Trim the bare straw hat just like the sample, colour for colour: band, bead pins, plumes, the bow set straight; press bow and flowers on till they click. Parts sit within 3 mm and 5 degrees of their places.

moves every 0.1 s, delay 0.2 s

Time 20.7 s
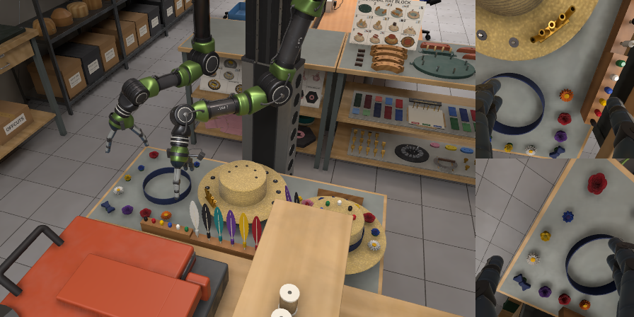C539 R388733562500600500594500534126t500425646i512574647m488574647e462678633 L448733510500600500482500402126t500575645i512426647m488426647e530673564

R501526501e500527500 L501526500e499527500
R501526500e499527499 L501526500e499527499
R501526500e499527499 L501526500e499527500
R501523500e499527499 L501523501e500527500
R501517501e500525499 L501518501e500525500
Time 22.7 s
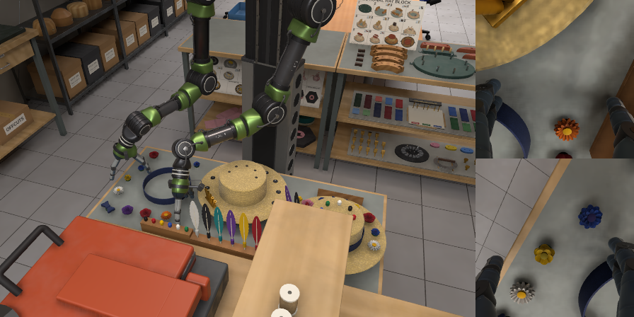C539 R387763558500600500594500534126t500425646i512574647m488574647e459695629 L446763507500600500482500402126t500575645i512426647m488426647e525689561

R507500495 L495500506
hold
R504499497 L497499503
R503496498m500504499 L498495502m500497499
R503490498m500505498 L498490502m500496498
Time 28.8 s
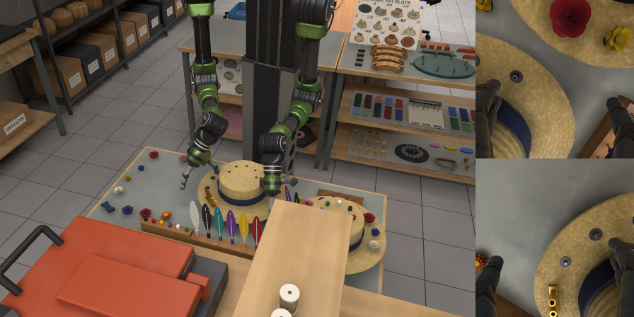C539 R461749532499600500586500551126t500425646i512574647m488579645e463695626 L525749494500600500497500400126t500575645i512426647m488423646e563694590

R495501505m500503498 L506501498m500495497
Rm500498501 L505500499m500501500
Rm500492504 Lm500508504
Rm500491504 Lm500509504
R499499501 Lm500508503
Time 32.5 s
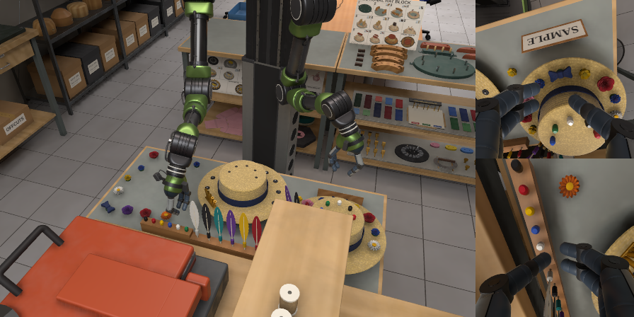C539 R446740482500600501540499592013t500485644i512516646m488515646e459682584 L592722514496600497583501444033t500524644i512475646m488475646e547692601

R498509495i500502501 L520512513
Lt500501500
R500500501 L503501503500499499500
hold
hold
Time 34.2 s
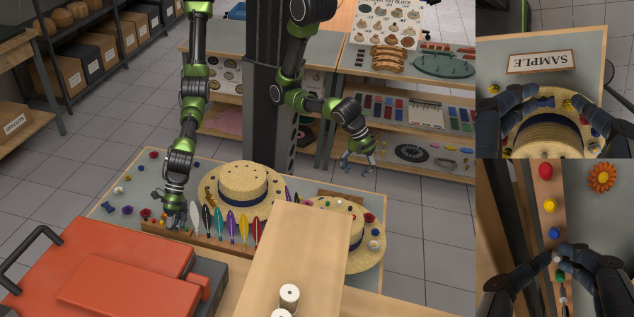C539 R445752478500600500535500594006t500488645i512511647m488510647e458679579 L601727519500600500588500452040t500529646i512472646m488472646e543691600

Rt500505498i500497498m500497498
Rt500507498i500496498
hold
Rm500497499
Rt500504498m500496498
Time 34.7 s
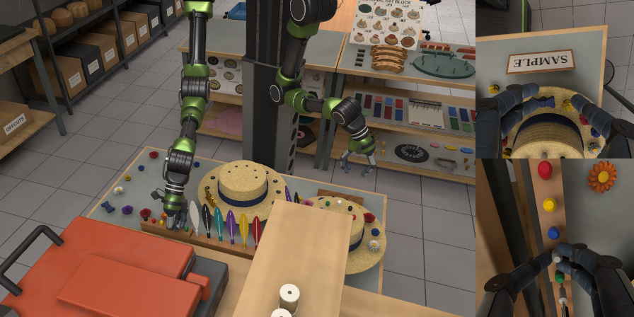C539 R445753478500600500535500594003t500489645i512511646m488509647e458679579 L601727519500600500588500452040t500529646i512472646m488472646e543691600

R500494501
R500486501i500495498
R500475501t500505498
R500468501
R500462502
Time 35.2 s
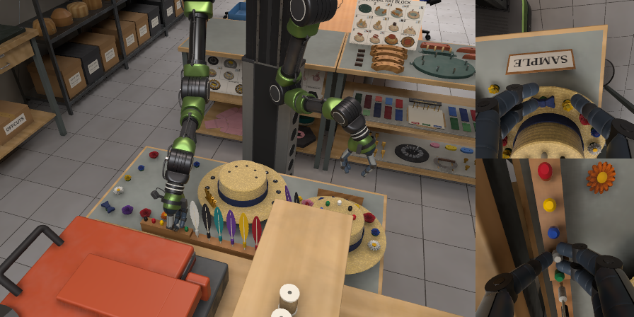C539 R445750478500600500535500594003t500490645i512511646m488508646e458679580 L601727519500600500588500452040t500529646i512472646m488472646e543691600

R502459503499500500500
R510460512496501498500
R525465528491502495500t500506498i500494498m500496499
R540471544486504493500
R550474556482505491500
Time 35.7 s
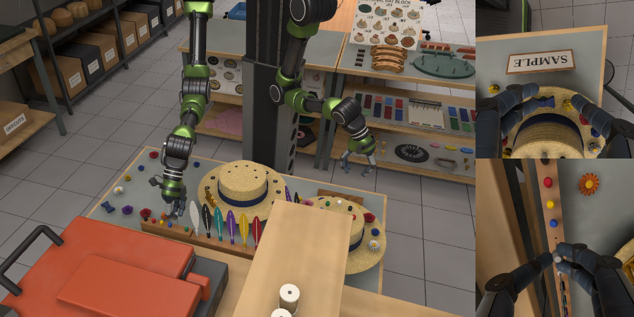C539 R447735480501600497535502594003t500490645i512511646m488508646e459683586 L601727519500600500588500452040t500529646i512472646m488472646e543691600

R554476560481505491500
R556478562482505490500
R556479561486506491500
R557481560492507492500
R556483558499509495500
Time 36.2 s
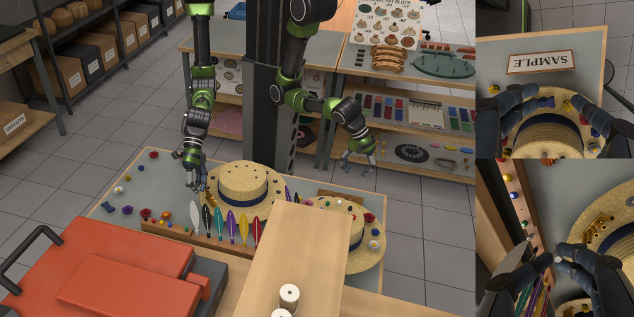C539 R467724501511595472543521588002t500490645i512511646m488508646e463695619 L601727519500600500588500452040t500529646i512472646m488472646e544692600

R556485556508510498500
R552488551515510500500
R547490545520510503500
R541492539522510504500
R538493535522510506500
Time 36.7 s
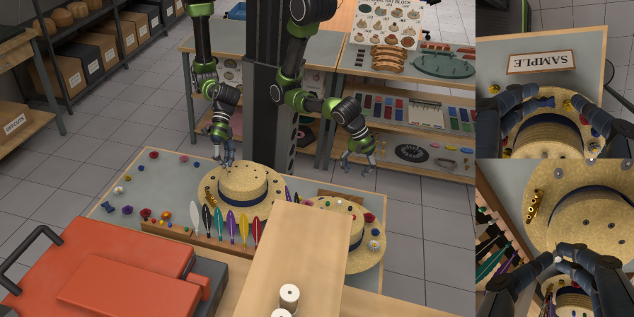C539 R490718524512596475554515583002t500490645i512511646m488508646e464695628 L601727519500600500588500452040t500529646i512472646m488472646e544692600

R532496529520508505500
R524500523515506504500
R515504515510504503500
R507506508
R503506503
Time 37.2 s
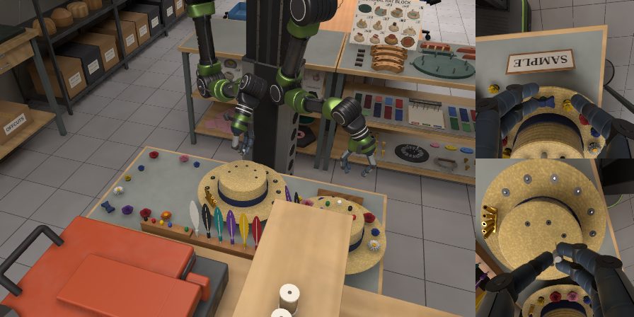C539 R503717537504600500564498577002t500490645i512511646m488508646e471694618 L601727519500600500588500452040t500529646i512472646m488472646e544692600

R500504502501500500500
R500503501
hold
hold
hold
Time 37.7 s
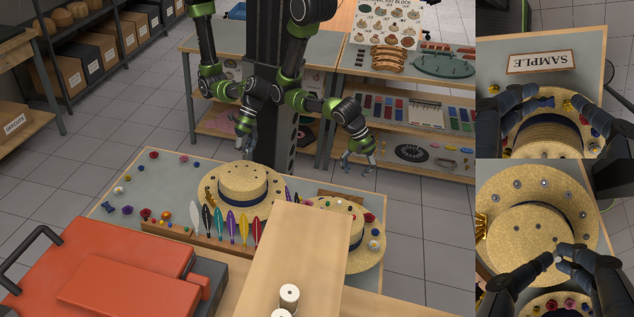C539 R504719538503600503565496576002t500490645i512511646m488508646e471694618 L601727519500600500588500452040t500529646i512472646m488472646e544692600

hold
R500501501
R500503501
R500505501
R500506500
R500507500
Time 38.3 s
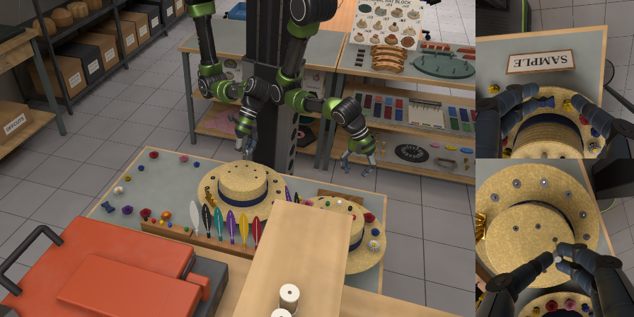C539 R504720538503600503565496576002t500490645i512511646m488508646e471694618 L601727519500600500588500452040t500529646i512472646m488472646e544692600

R500507500
R500507501
R500507501
R500507501
R500507501
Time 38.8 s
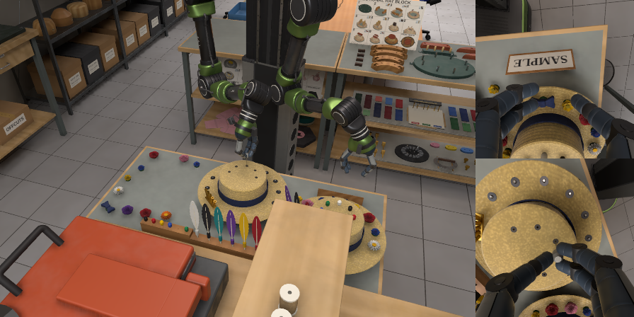C539 R504723538503600503565496576002t500490645i512511646m488508646e471694618 L601727519500600500588500452040t500529646i512472646m488472646e544692600

R500507501
R500507501
R499507501
R499507502i500493497
R499507502
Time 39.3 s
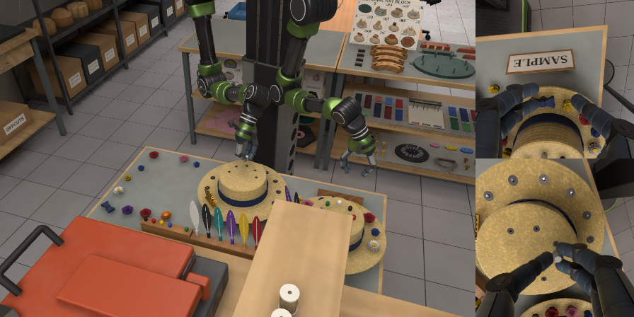C539 R504726538503600503564496576002t500490645i512511646m488508646e470694619 L601727519500600500588500452040t500529646i512472646m488472646e544692600

R500507502
R500507501
R500507501
R500507501
R500507501
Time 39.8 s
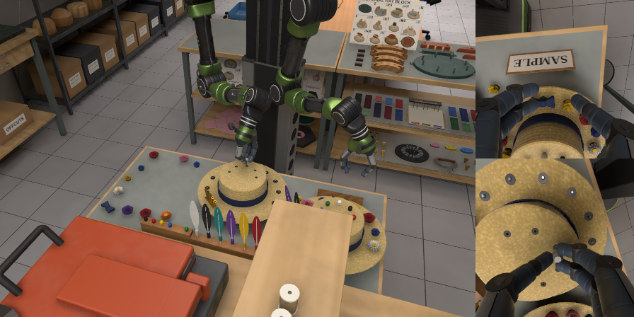C539 R504729538503600503565496576002t500490645i512510646m488508646e470694620 L601727519500600500588500452040t500529646i512472646m488472646e544692600

R500507501
R500507501
R500506501
hold
hold
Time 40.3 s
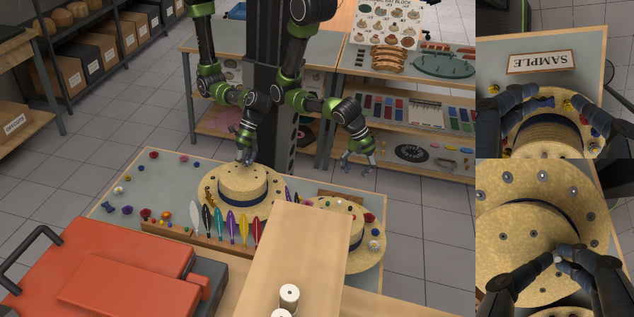C539 R504732538503600503565496576002t500490645i512510646m488508646e470694621 L601727519500600500588500452040t500529646i512472646m488472646e544692600

hold
R499500501
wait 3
Rt500504498i500495498m500498499
Rt500501500i500498500m500499500
Rt500499500i500501500m500501500
Rt500498500i500502500m500502500
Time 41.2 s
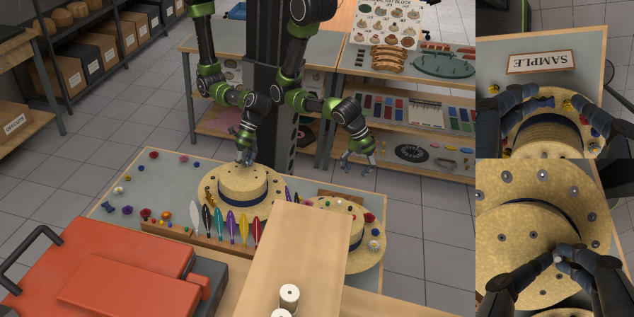C539 R504733538503600503565496576003t500490645i512511646m488508646e469694621 L601727519500600500588500452040t500529646i512472646m488472646e544692600

Rt500497500i500503500m500504500
Rt500496500i500504500m500505500
Ri500504500
Ri500502500m500505500
Rt500498500
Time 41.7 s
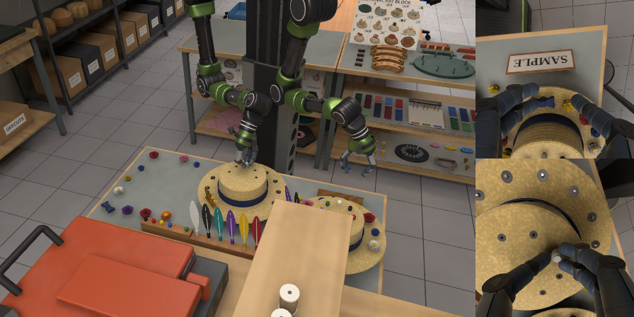C539 R504733538503600503565496576011t500485645i512515646m488513647e469694621 L601727519500600500588500452040t500529646i512472646m488472646e544692600

hold
R500498501
R500490501
R498481500t500499500
R488477491501497499500
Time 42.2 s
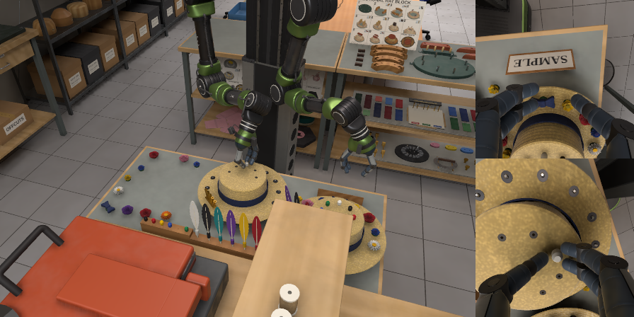C539 R504732538503600503565496576015t500484645i512516647m488516647e469694621 L601727519500600500588500452040t500529646i512472646m488472646e544692600

R474479479502493498500
R458490466503489497500
R447501456503487497500
R440510451502490498500
R438514449501496499500
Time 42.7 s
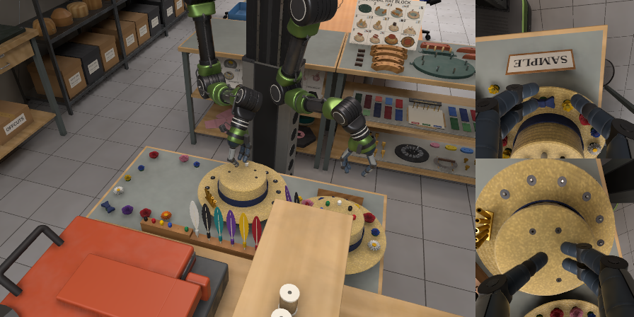C539 R494726528505600507556491582016t500483645i512516647m488516647e469694615 L601727519500600500588500452040t500529646i512472646m488472646e544692600

R438515449500504501500
R439516450499511502500
R439516450497518503500
R439516450496523504500
R439516450496527505500
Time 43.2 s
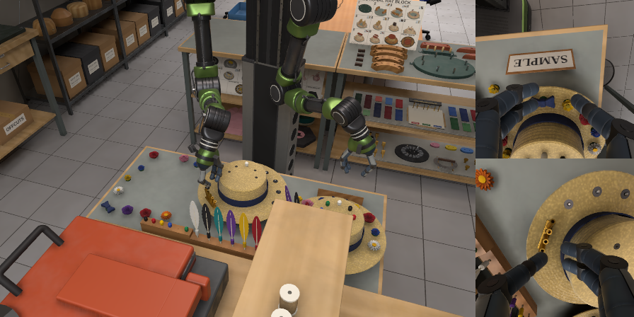C539 R468732507505600508561490579016t500483645i512516647m488516647e466690601 L601727519500600500588500452040t500529646i512472646m488472646e544692600

R439516450496528505500
R442516452496528505500
R447515456496525504500
R461516468496519503500
R475516481497512502500
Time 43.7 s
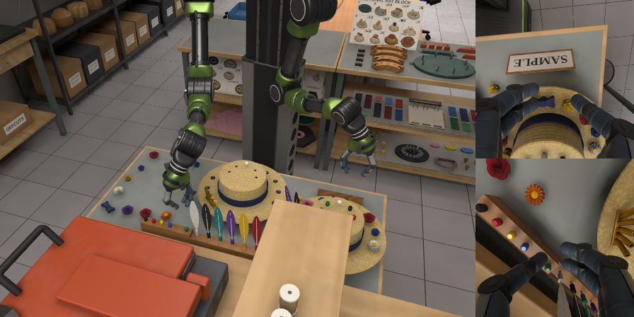C539 R444739486502600502586497551016t500483645i512516647m488516647e460680580 L601727519500600500588500452040t500529646i512472646m488472646e543691600

R489512492
R496506498
hold
hold
hold
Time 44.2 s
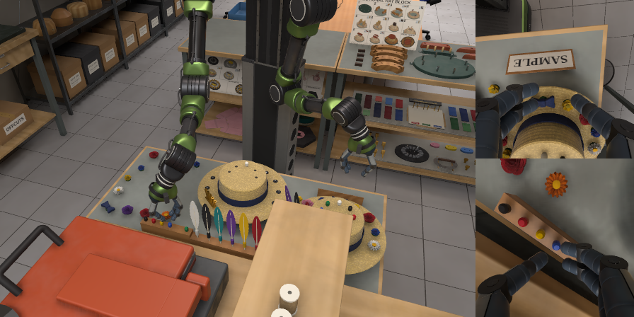C539 R437744481500600500591500542016t500483645i512516647m488516647e458675574 L601727519500600500588500452040t500529646i512472646m488472646e543691601

R500508501
R501517501500501501500t500503500i500496500m500496500
R501523501t500504500i500495500m500495500
R501523501t500504500i500495500m500495500
R500516501t500504500i500495500m500495500
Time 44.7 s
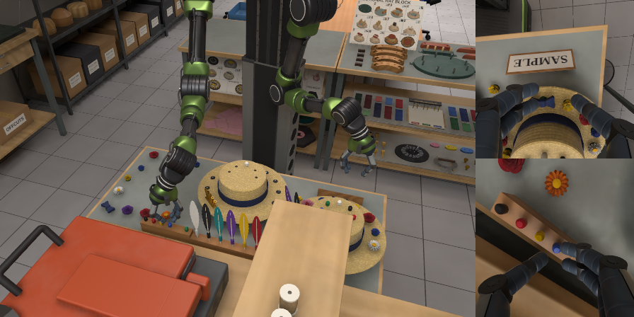C539 R438748481500600500591500541012t500485645i512513647m488514647e459674572 L601727519500600500588500452040t500529646i512472646m488472646e543691600

Rt500504500i500495500m500495500
Rt500504500i500495500m500495500
Rt500501499i500499499m500499499
Rt500504498i500497498m500497498
Rt500507496i500495497m500495497
Rt500507497
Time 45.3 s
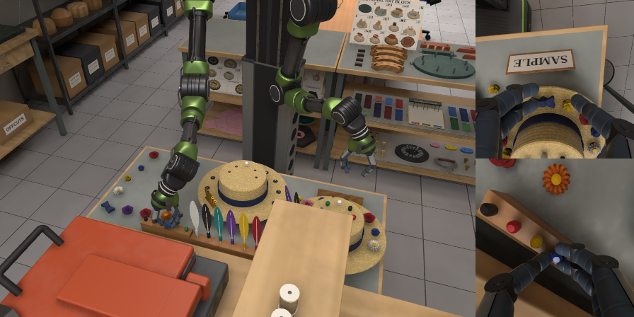C539 R438752481499600500591501541004t500488645i512509647m488509647e459673571 L601727519500600500588500452040t500529646i512472646m488472646e543691600

hold
Ri500495498
hold
R500494501
R500485501
R500475501
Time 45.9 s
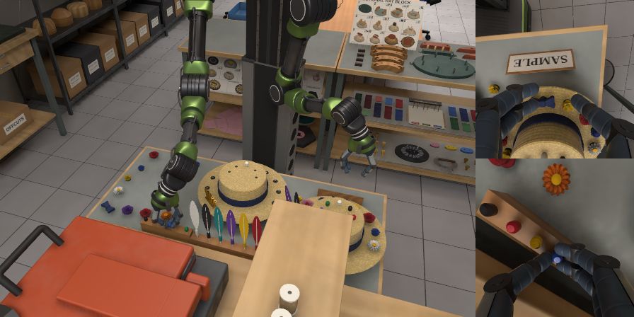C539 R438752481499600500591501541003t500489644i512509646m488509646e459673571 L601727519500600500588500452040t500529646i512472646m488472646e543691600

R500467502
R499463502499501499500
R498461503497503499500
R496468505492510497500
R493483509484519494500
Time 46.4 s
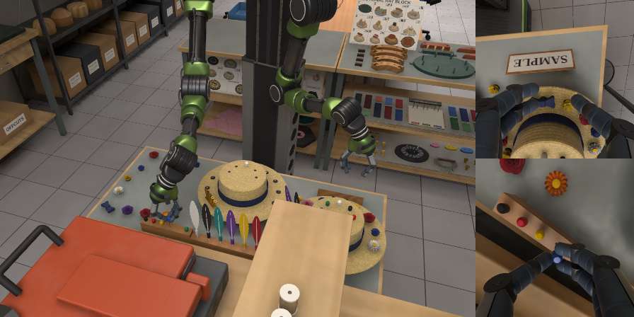C539 R438741481500600499591501541003t500489644i512509646m488509646e459675575 L601727519500600500588500452040t500529646i512472646m488472646e543691600

R491497511479528490500
R491505513477533487500
R493505514479537486500
R497503515483538485500
R500501516486539485500
